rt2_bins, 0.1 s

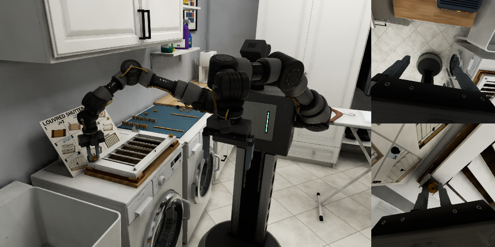R 456 -655 85, 0 0 -100, -89 45 0, 25. L 605 60 336, 0 0 -100, 0 -100 0, 110. Base. Camera 1215 261 692, -82 -44 -37, -48 88 0

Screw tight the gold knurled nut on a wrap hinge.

0 128 128 128 128 128 170 163 128 128 128 128 128 128 0 128 128 128
